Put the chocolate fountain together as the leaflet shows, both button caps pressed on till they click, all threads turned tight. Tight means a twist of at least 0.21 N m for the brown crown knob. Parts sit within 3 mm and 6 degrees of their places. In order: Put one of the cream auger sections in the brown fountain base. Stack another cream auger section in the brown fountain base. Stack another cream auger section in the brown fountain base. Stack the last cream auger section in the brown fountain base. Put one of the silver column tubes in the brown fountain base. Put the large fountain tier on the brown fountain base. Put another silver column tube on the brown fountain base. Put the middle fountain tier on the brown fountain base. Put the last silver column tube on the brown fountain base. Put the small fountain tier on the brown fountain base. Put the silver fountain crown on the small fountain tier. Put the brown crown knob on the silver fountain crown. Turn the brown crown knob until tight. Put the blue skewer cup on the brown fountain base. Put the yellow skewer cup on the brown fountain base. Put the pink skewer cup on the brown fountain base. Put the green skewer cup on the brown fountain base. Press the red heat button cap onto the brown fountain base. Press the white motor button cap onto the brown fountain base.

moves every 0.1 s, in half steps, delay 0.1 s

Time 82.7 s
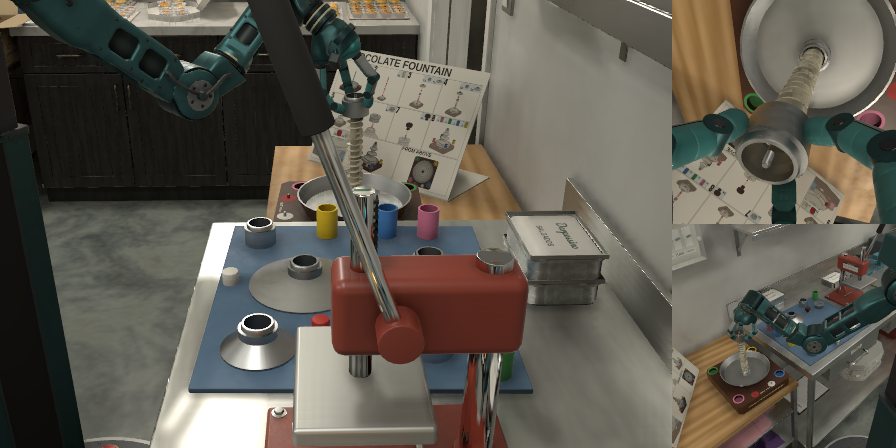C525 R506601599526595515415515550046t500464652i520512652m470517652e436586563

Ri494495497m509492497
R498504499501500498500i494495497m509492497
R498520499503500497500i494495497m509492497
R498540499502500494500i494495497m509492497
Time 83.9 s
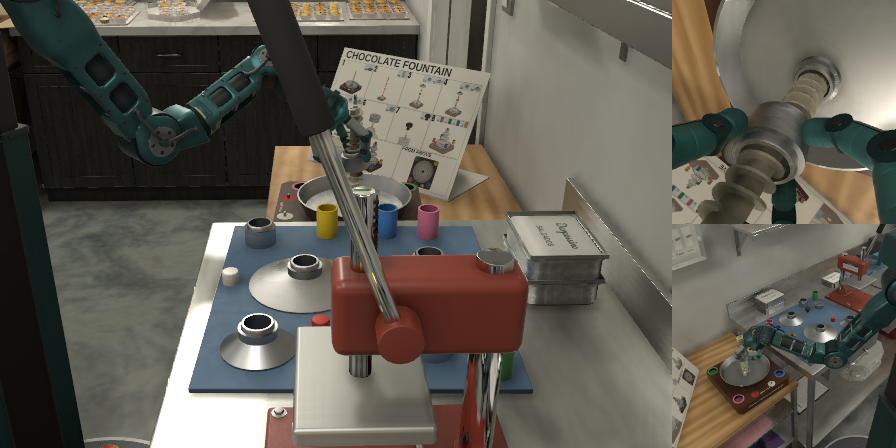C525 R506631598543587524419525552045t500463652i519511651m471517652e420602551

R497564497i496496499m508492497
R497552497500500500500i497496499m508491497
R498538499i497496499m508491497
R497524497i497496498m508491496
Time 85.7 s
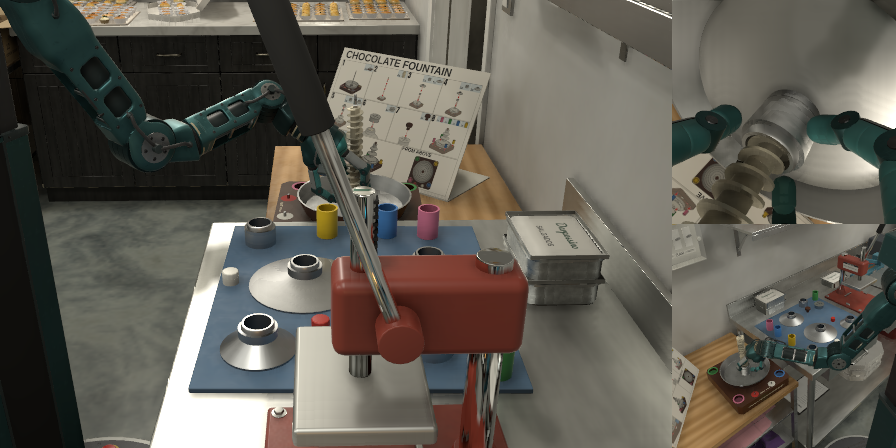C525 R506645598543587524419525553057t500457653i525514652m466520652e418604549

R500500500t500501500
R500494500t500504500i502501500m501499501
R500474500t500502499i496498499m503498500
R498456499t500501500i499500500m500500501
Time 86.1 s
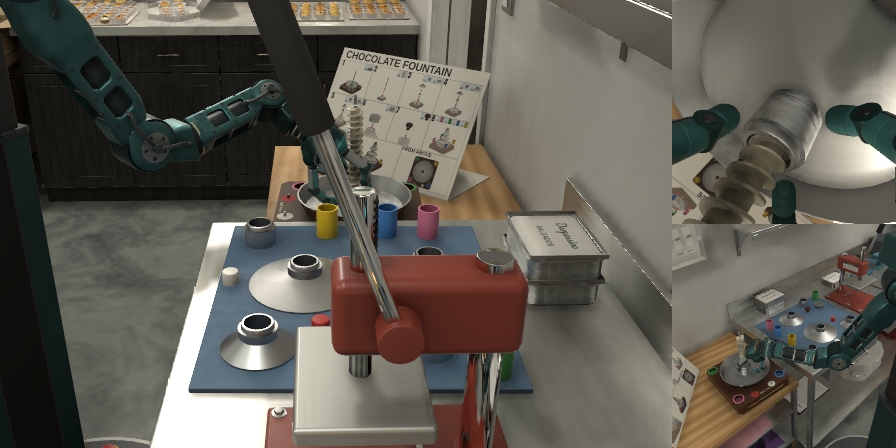C525 R506644598543587524419525553066t500458653i535520652m464521652e418604549

R491452495t500502500i498499500m502499500
R479454485500500503500t500506499i495497499m506497499
R459458465498502506500t500501500i502501500m501500500
R443460443495504509500
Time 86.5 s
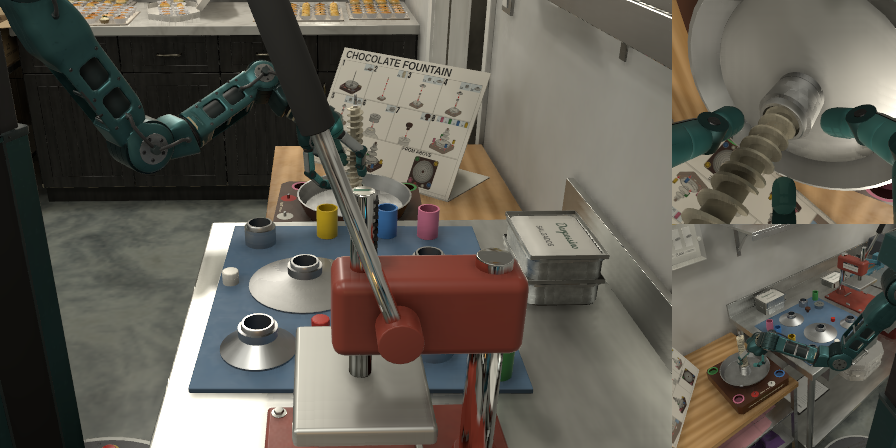C525 R501633595542588524419524553056t500462652i531518652m468518652e416605547

R436466424494506513500i504502501
R442470411493506515500
R451474403491506516500
R461478398491506516500
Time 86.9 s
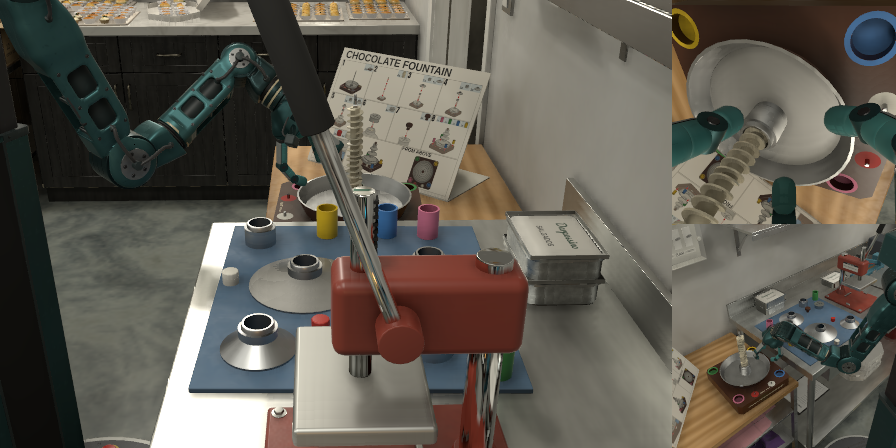C525 R489627577534592518419519555063t500460652i534520652m466520653e410609540

R471482393491508516500
R477484391491508516500
R484486389493508518500
R493488388493508518500
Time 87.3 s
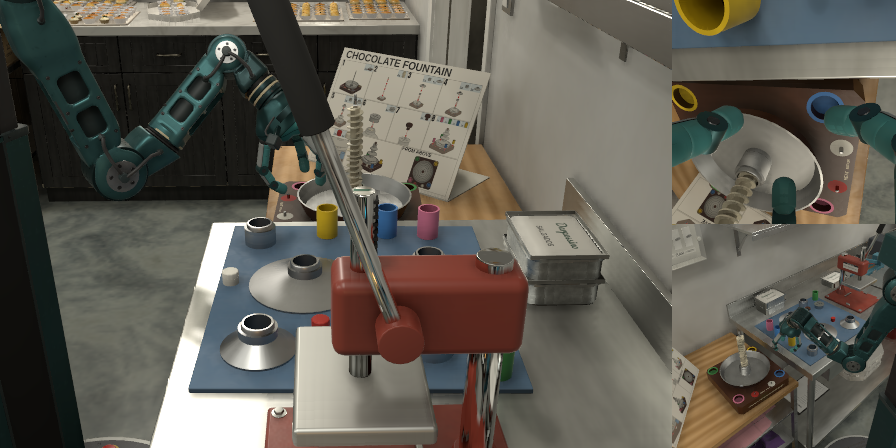C525 R484624558526596512420514558063t500460652i534520652m466520653e409610535

R499490388491508516500
R501492388491508516500
R506494389491510516500
R511496389493510515500
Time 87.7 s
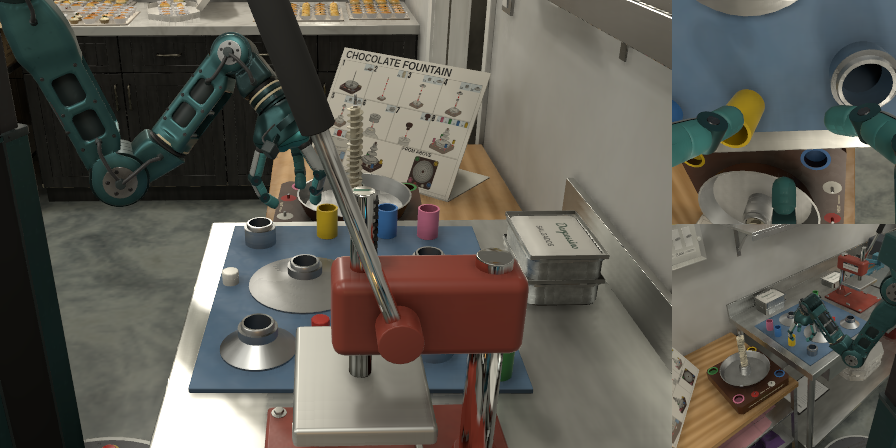C525 R483622534515599507422507562063t500460652i534520652m466520653e413610529

R514498388493508515500
R516502390494508513500
R517506391494508513500
R517510401495508512500
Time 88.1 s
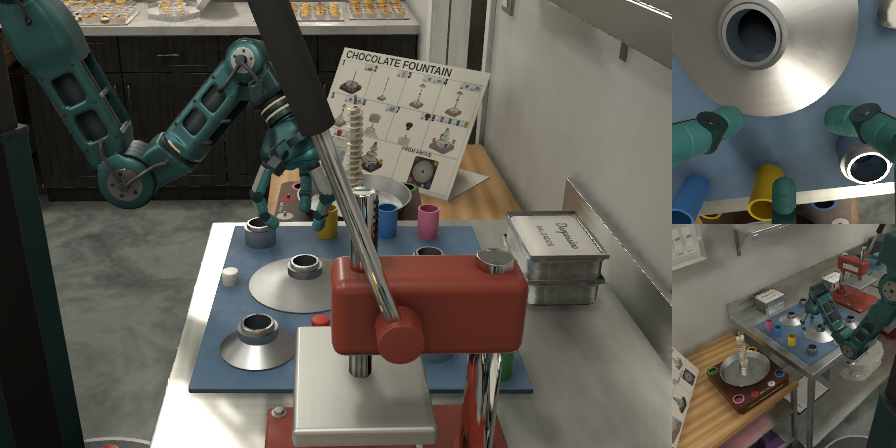C525 R486622511504600502426502567063t500460652i534520652m466520653e419608522

R513514424
R506514450
R500508476497500500500
R498502493
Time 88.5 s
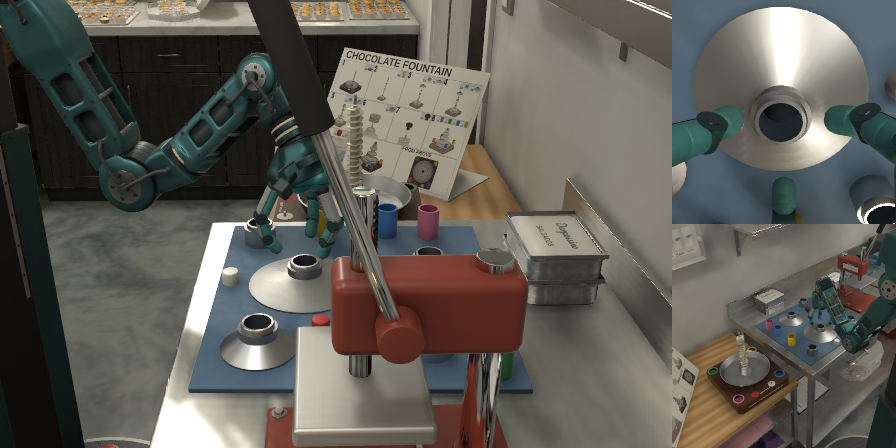C525 R488624496500600501427499569063t500460652i534520652m466520653e423607516

hold
hold
R502500501
hold
R502500501
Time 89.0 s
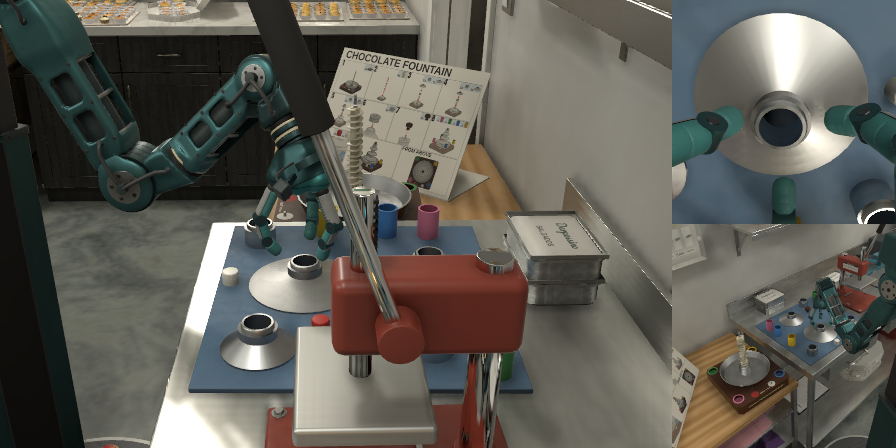C525 R488625496500600500427500569063t500460652i534520652m466520653e423607516

hold
hold
R503512500
R504524498
R501532498501500498500
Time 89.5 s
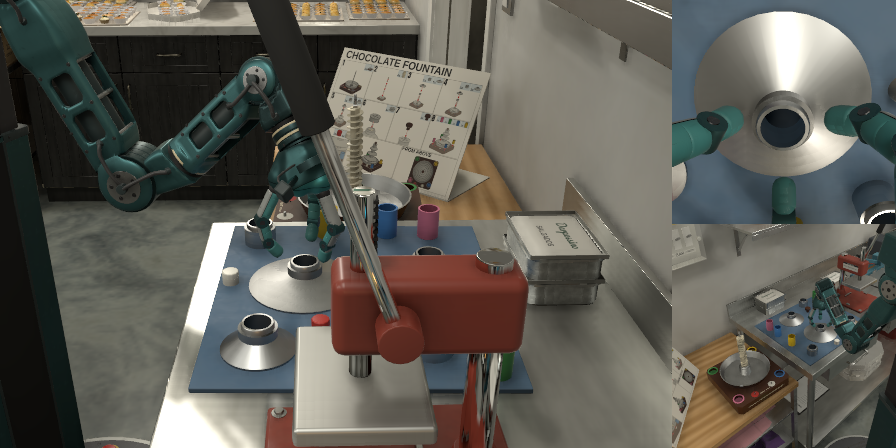C525 R488627496500600500427500569063t500460652i534520652m466520653e422607516

R498534499
R497528500
R500520500
hold
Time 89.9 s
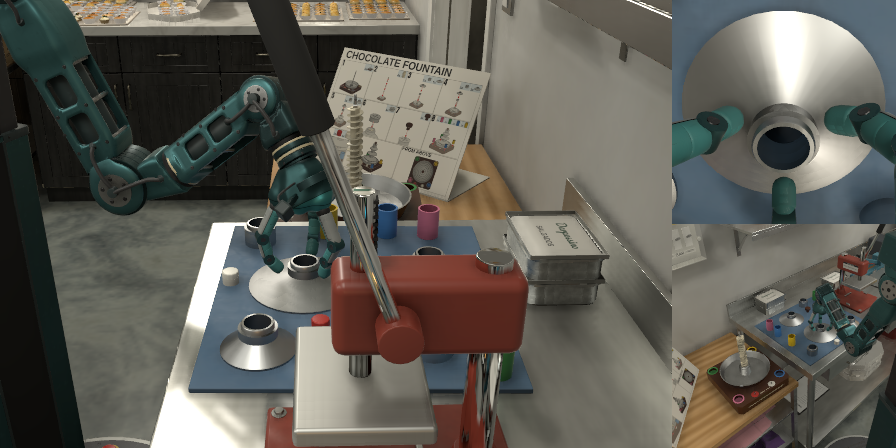C525 R488633496500600500427500569063t500460652i534520652m466520653e419608516

hold
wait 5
R498500499
hold
hold
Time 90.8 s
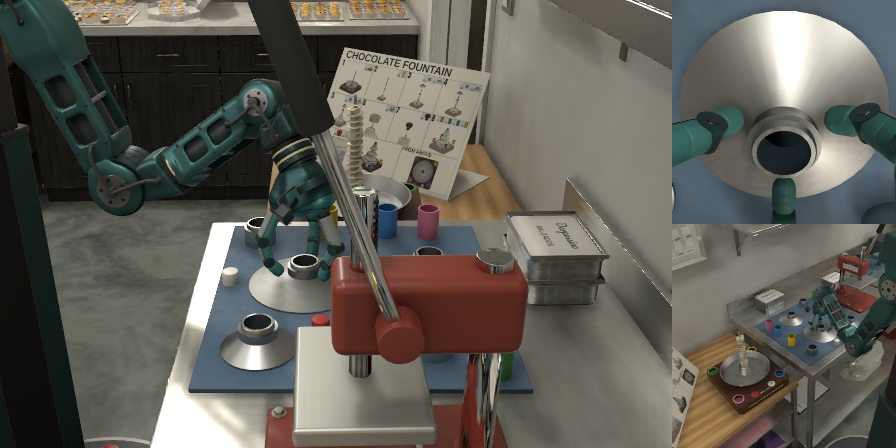C525 R488633496500600500427500569063t500460652i534520652m466520653e418609516

hold
Rt500505500i496497500m504497500
hold
Ri496497500m504497500
Rt500504500i496497500m504497500
Rt500504500i496498500m504497500
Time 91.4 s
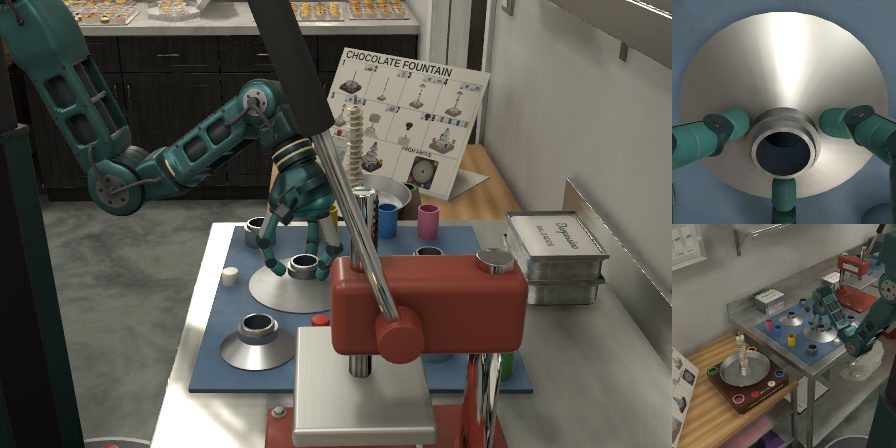C525 R488633496500600500427500569053t500465652i530518652m470517653e418609516

Rt500504500i496497500m504497500
Rt500504500i496497500m500500499
Rt500501500i499499500m502499499
R500500500t500504499i495497498m507496498
Rt500507497i491495496m512493496
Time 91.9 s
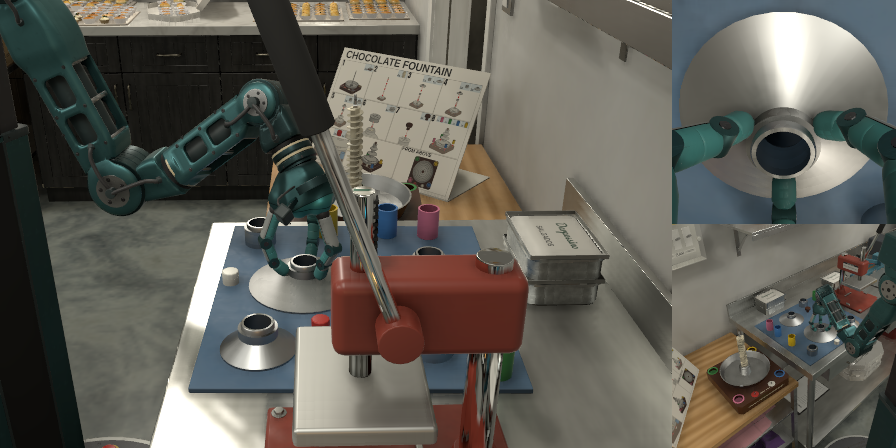C525 R488633496500600500427500569047t500468653i527516653m472516652e418609516

Rt500509497i489494496m513492496
Ri489494496m512493496
R502488501
R502470504
R511450518
R523436541
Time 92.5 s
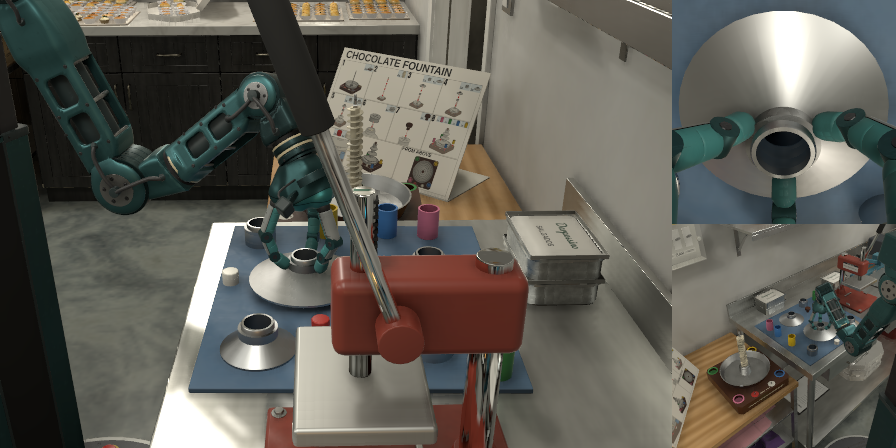C525 R488629496500600500428500569045t500469652i527515652m473516652e420608516

R536432562500498500500
R541436578500492500500
R543440585500484500500
R542440589502478501500
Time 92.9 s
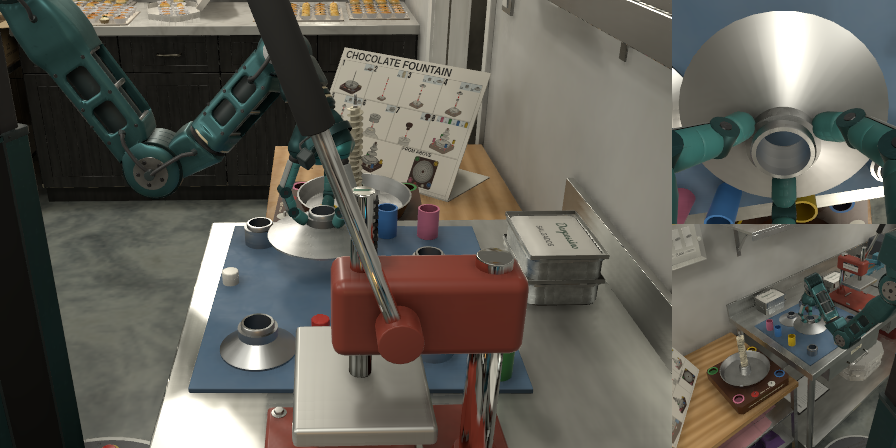C525 R496616510501600500425500566045t500469652i527515652m473516652e431603520

R539442589502476501500
R538442591500476500500
R533444594501476498500
R529444596503474500500
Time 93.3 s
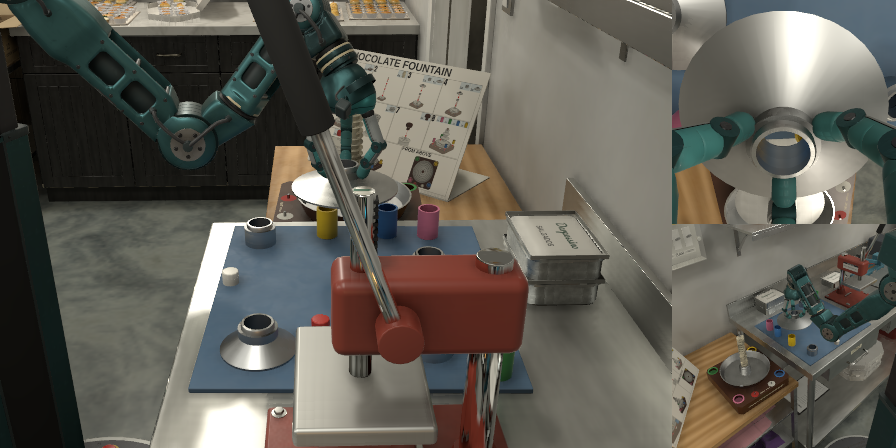C525 R504605529500600500415500552045t500469652i527515652m473516652e442595529

R523444596503474500500
R517444597501474498500
R510448598501474498500
R505450602500474500500
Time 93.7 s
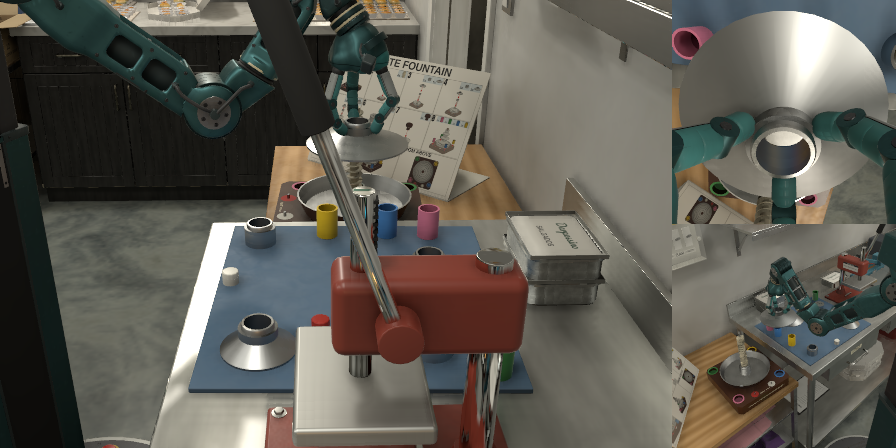C525 R509593549500600501406500535045t500469652i527515652m473516652e449586540

R498454604500474500500
R493462607500476500500
R488472609501478498500
R490482610501480498500
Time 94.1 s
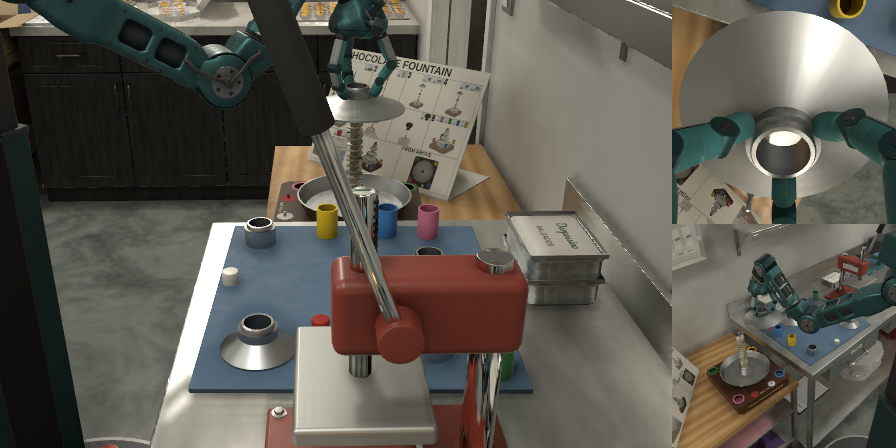C525 R508585574500600500401499516045t500469652i527515652m473516652e451575555

R496494610501482498500
R503504608500484500500
R505510589500488500500
R506516561501492498500
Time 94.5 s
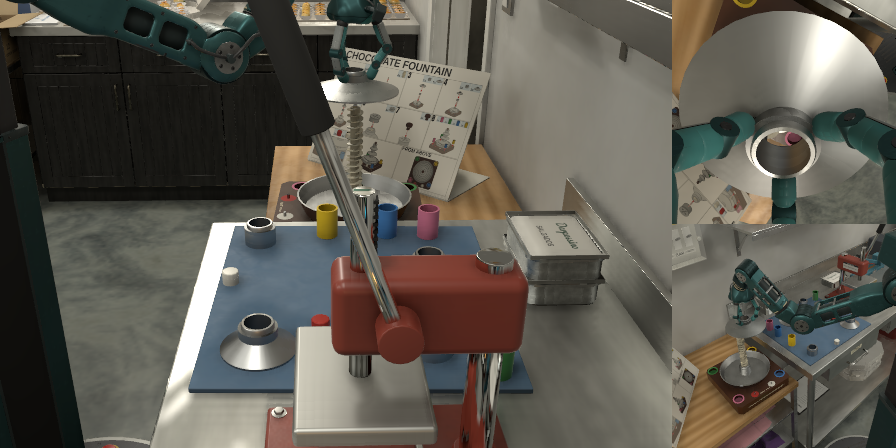C525 R508585596499600500400499504045t500469652i526515652m473516652e449568566

R505524531501496498500
R503532508
R501528498
R500514497
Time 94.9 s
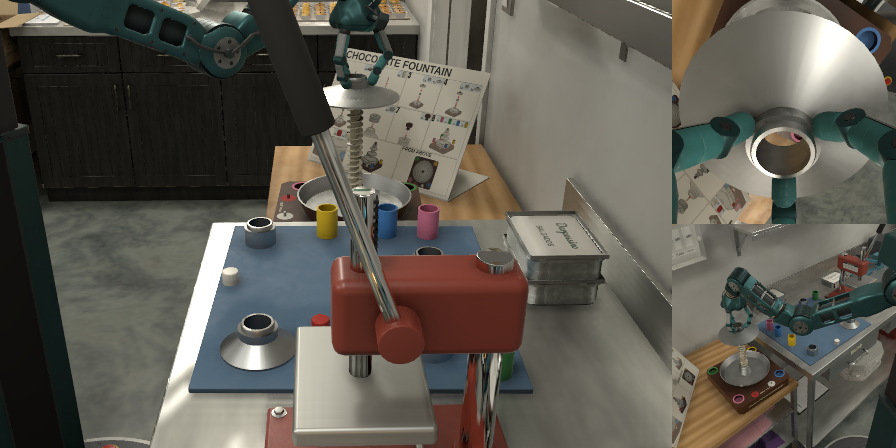C525 R509591600500600500400500502045t500469652i526515652m473516652e448569567

hold
hold
R500506497501500498500
R498514496
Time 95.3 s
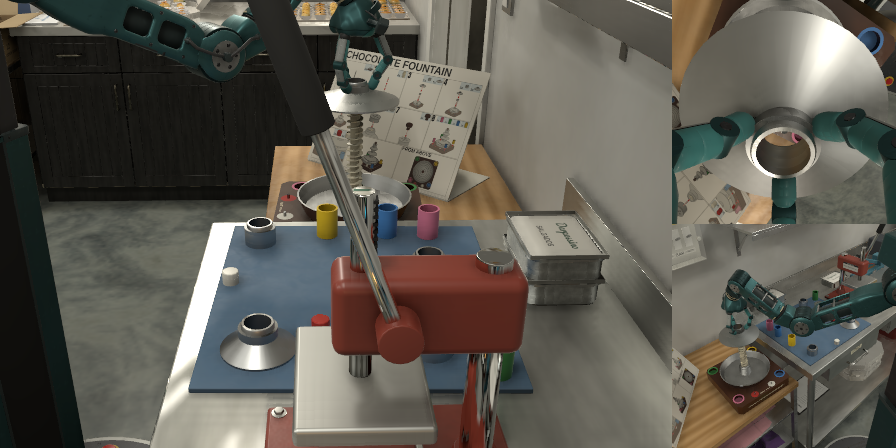C525 R509592600500600500400500503045t500469652i526515652m473516652e447570567

R498520496503500500500
R498520499
R498518499
R500514500
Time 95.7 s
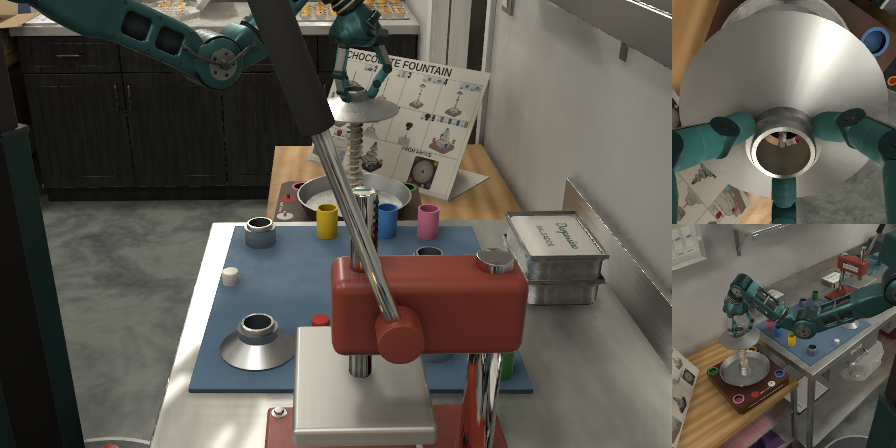C525 R509597600500600502400500502045t500469652i526515652m473516652e446574565

R500508500
hold
R498498499
hold
R498502499
R500518500
